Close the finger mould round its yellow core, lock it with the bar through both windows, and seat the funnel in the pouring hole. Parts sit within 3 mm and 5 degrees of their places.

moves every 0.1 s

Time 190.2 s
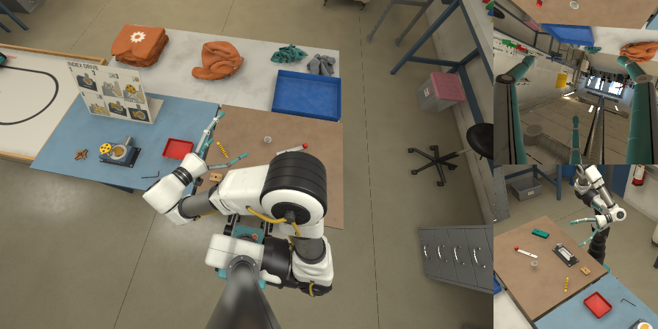C569 R480642331554529579425475561175t500404700i583548700m417548700e518572265

R499499499
B495498500
B484495500
B469489500
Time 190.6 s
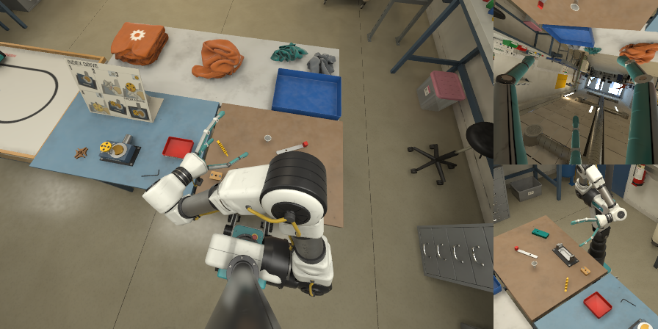C569 R480642330554530578425475561175t500404700i583548700m417548700e518571265

B456485500
B448482500
B447482500
B451483501
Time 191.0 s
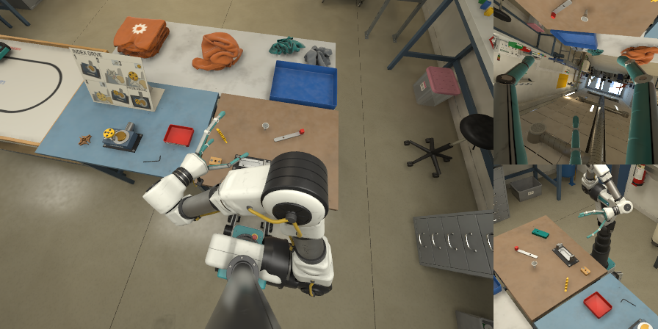C569 R480641331554529579425475561175t500404700i583548700m417548700e518571268

B460487501
B474492500
hold
hold
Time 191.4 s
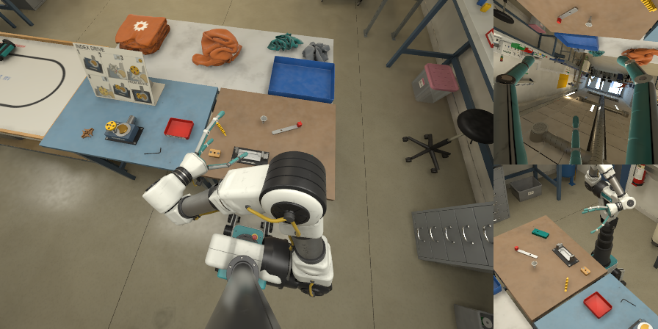C569 R479642331554529579425474561175t500404700i583548700m417548700e516572266

hold
hold
hold
hold
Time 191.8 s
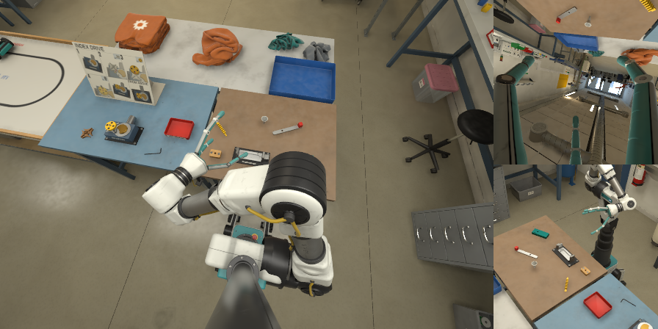C569 R480642331554529579425475561175t500404700i583548700m417548700e518572265

hold
hold
hold
hold
R499503502501499504500t500501500i499500500m501500500
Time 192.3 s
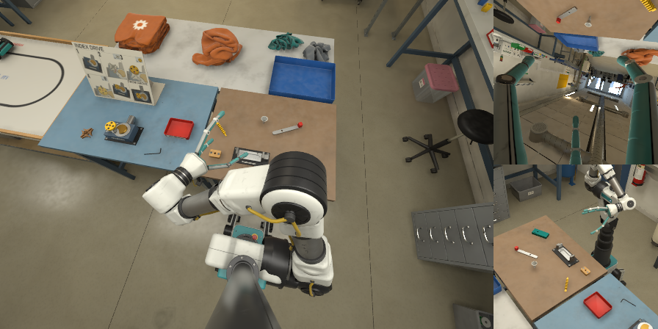C569 R479642331554529579425475561175t500404700i583548700m417548700e518572265

R498507506502498509500t500507500i494497500m506497500
R498513511504497514500t500512500i490494500m510494500
R497516515504497518500t500511500i490494500m510494500e518507522
R497519517504497520500t500511500i491494500m509494500e524513532
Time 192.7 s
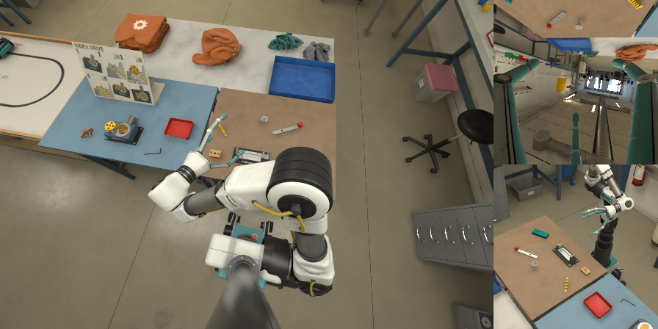C569 R479645333549533581427465559159t500414700i574543700m425543700e521572269

R497521519503497521500t500511500i491495500m509494500e526514533
R497522520503497522500t500511500i491495500m509495500e524513528
R496521520503497522500t500511500i491495500m510495500
R495522520502498522500t500511500i491495500m510495500
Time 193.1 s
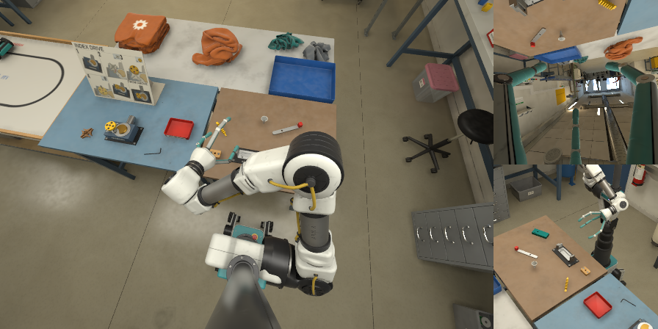C569 R477654342535541584439442554128t500430700i562536700m439535700e530577279

R495523522500498522500t500511500i490494500m510495500
R495524524499499522500t500511500i490494500m510494500
R495524524499499522500t500511500i490494500m510494500
R495524524498499522500t500511500i490494500m510494500
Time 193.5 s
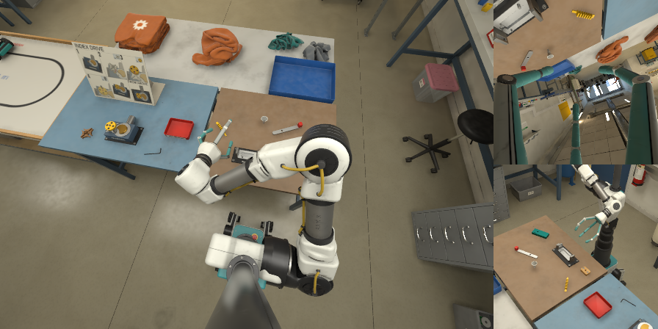C569 R474663350522549584456428553099t500445700i549528700m452528700e538582287

R495524525497500522500t500512500i490494500m510494500
R495525525496500522500t500512500i490494500m510494500e528524523
R494526526496501522500t500512500i490494500m510494500
R494526526495501521500t500512500i489494500m510494500
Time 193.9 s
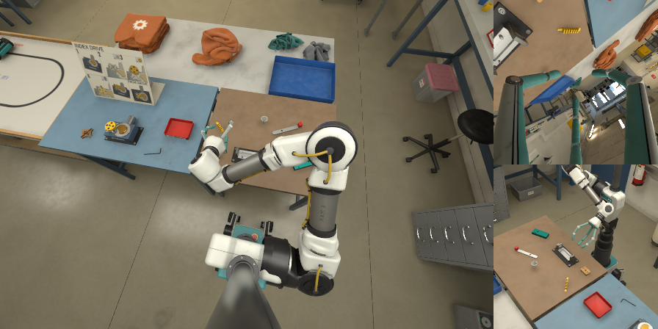C569 R472671358511556582474422556072t500459700i538522700m463522700e547590295

R494526526494502521500t500512500i489494500m511494500
R494526527492502521500t500512500i489494500m511494500
R494527527492503520500t500506500i491495500m505497500
R494528527491503520500t500504500i495497500m505497500e524536518
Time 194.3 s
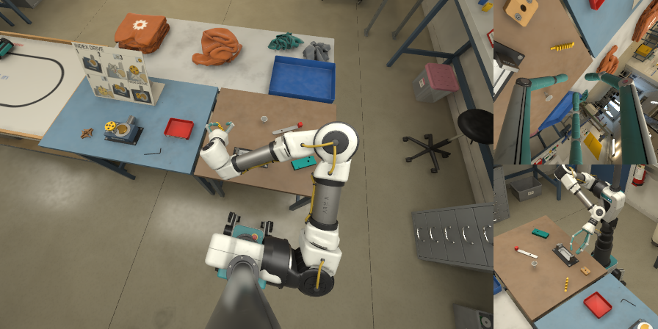C569 R469681367498563578496422563041t500475700i524514700m476514700e556602303

R494528526490504519500t500505499i496497499m505497499e522535516
R494528526489505519500t500511497i489494496m513492496
R494527525489505518500t500499500i499500500m501499500
R494528525488506517500t500496501
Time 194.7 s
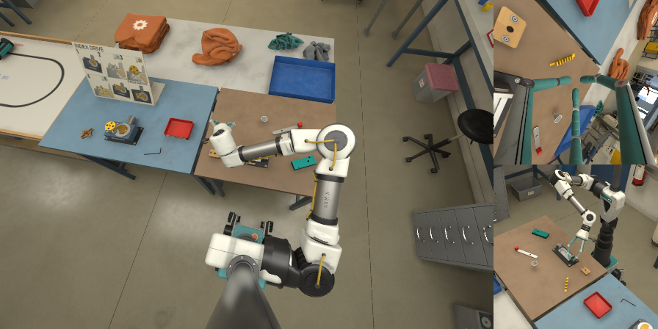C569 R466694377485571569519434573021t500483698i514508698m486508698e563615309

R494528524487506516500
R494529523486507515500e506533510
R495529522486508515500i501500500e503531509
R495528520485508513500
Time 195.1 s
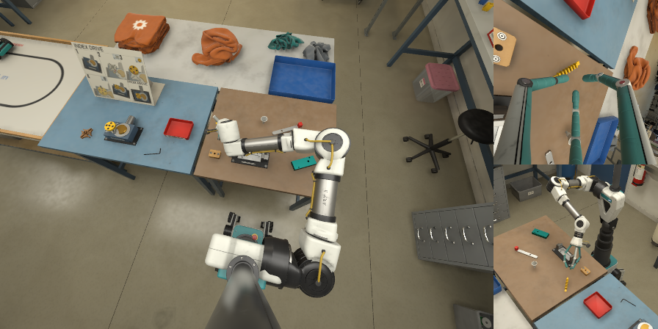C569 R464704384476578558536452580032t500478699i519511700m481511700e565626312

R495525517486508512500
R495522512488507509500
R497517509490506507500
R498509505
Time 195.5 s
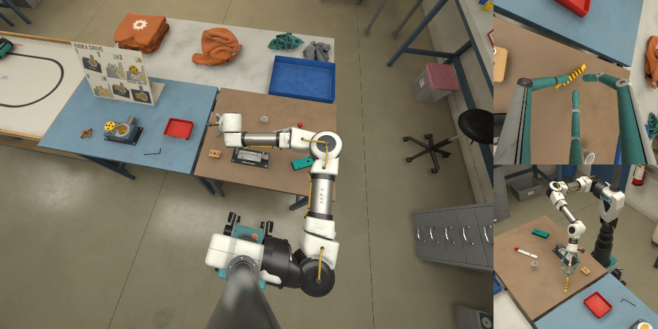C569 R463713389471583547549470582032t500478699i520511700m481511700e564634314

hold
hold
hold
R499500499
R499501500
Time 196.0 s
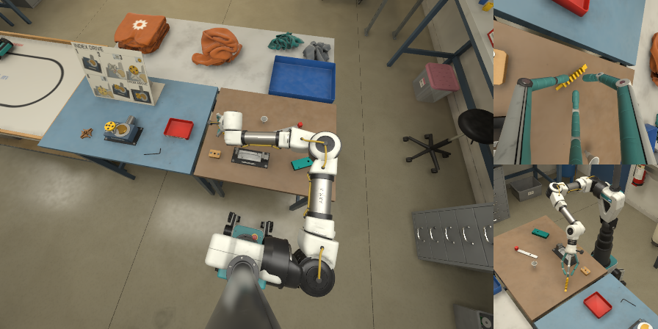C569 R462714389470584546550473582032t500478699i520511700m481511700e564635314

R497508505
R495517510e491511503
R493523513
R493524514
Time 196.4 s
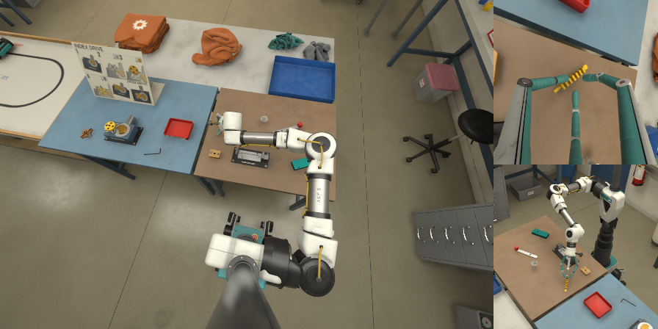C569 R462718392470584546550473582032t500478699i520511700m481511700e561638315

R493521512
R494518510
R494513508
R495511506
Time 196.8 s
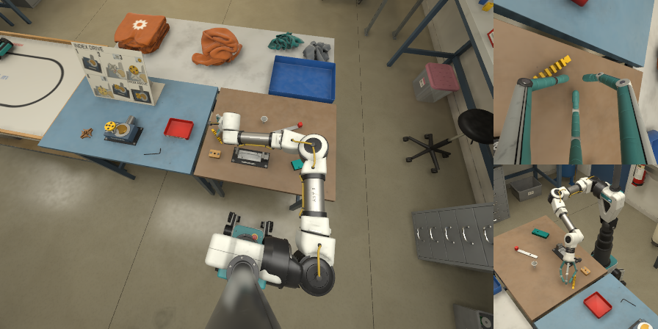C569 R460725396470584546550473582032t500478699i520511700m481511700e557644316

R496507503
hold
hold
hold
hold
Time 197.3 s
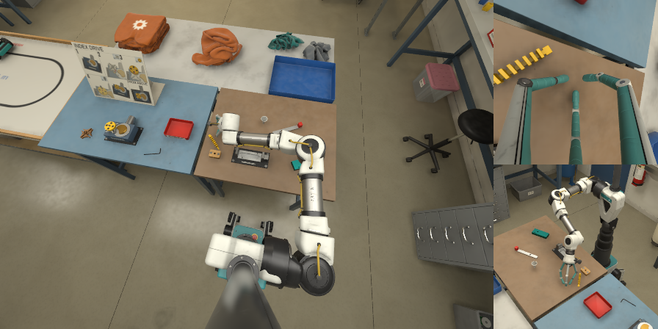C569 R459728398470584546550473582032t500478699i520511700m481511700e556646316

hold
R499499499
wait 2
R500493496
R502487493e504490499
R504481491
R504479491
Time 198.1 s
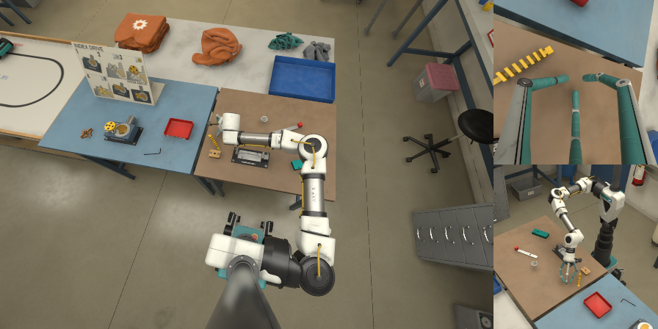C569 R460725396470584546550473582032t500478699i520511700m481511700e558643316

R502478494
R501479497
R499485498
hold
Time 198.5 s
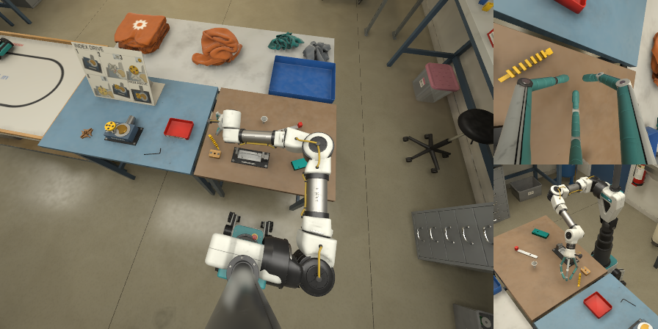C569 R461718395470584546550473582032t500478699i520511700m481511700e560639315

hold
hold
B500501500
B497508501
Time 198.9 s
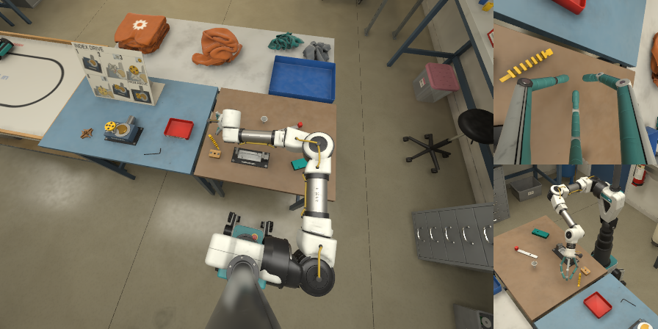C569 R460718395470584546550473582032t500478699i520511700m481511700e560639315

B491521503
B485536505
B480548506
B478554507
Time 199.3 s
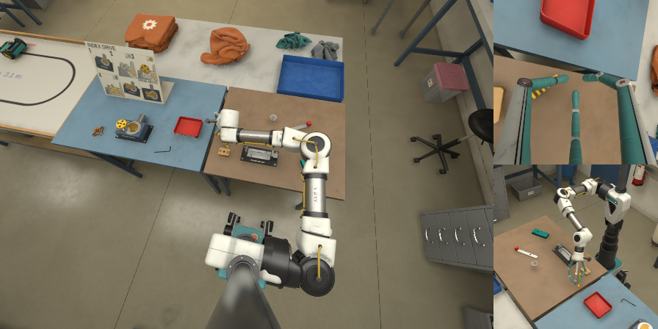C569 R457717395470584546550473582032t500478699i520511700m481511700e557639317

B478553508
B480545507
B484534505
B491519503
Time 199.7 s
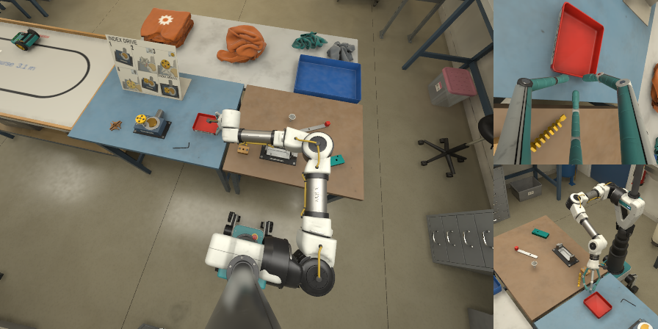C569 R463718394471584546550472582032t500478699i520511700m481511700e565639315

hold
hold
hold
hold
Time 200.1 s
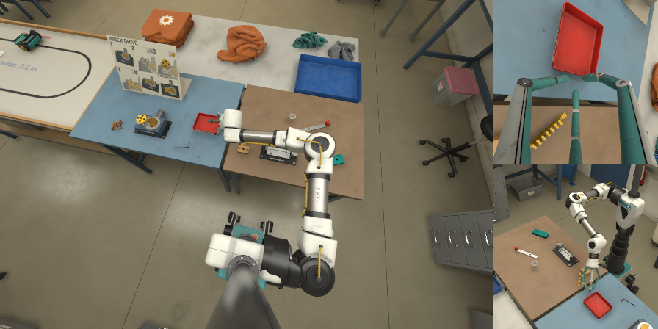C569 R462717394470584546550473582032t500478699i520511700m481511700e561639315

hold
hold
hold
hold
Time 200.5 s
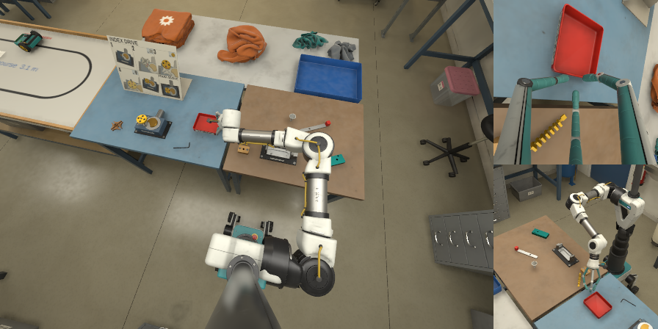C569 R461718395470584546550473582032t500478699i520511700m481511700e560639315

hold
hold
R505498497497503500500t500497500i503502500m497502500
R511497495494505500500
R520494492490509499500
